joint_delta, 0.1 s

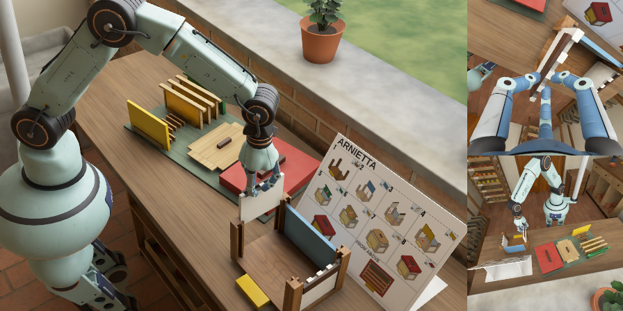R joints 33 30 93 3 54 41, 448 -284 248, 0 0 -100, 25 -97 0, 18, tips 0 -17 147, 15 10 146, -15 10 147. Torso joints 315. Base. Camera 81 -1082 1131, 27 70 -66, 93 -36 0

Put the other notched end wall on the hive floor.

R499528517502455498485t500518490i494487494m507487494 B500500500
